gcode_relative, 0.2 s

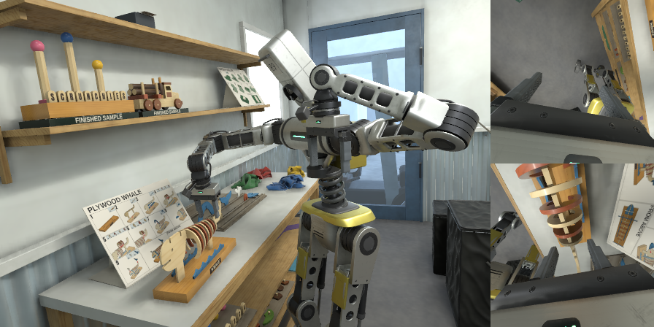R 424 -163 163, -14 -15 -98, 72 -69 0, 56. L 248 328 390, 0 0 -100, 0 -100 0, 110. Base. Camera 756 973 553, -40 -90 -18, -91 41 -9

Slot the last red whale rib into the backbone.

T1 G91 G1 X-12.0 Y-24.0 Z31.5 A0.1 B-0.1 C-4.4 S55.5
